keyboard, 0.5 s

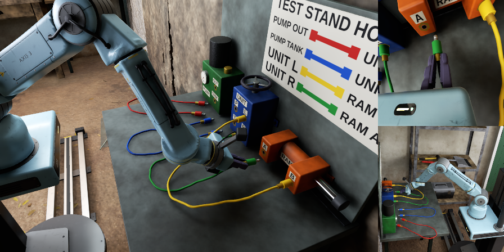R 128 496 484, 81 55 20, 24 -1 -97, 9. Base. Camera 551, -1 60 80, 100 2 0

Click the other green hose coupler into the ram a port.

> d1 r5 w11 q6 x9
